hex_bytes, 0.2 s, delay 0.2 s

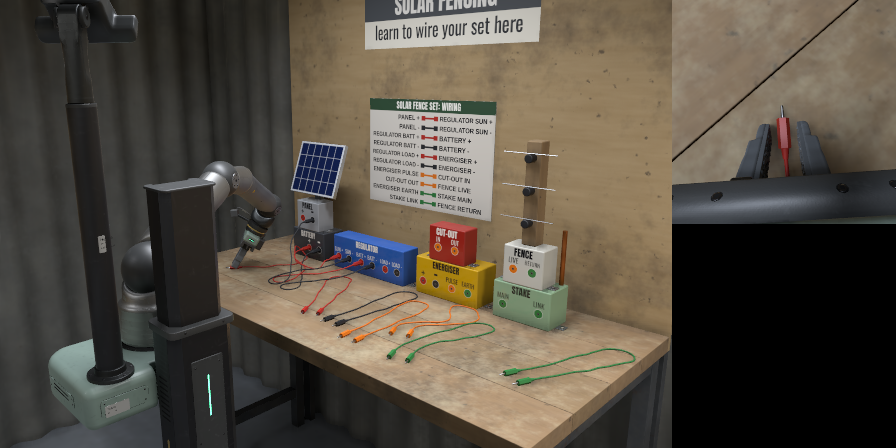R -337 610 1951, -53 85 -5, -10 0 100, 25. Base. Camera 630, 0 24 97, 100 1 0

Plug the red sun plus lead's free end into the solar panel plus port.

800800800800800800C6E800800800
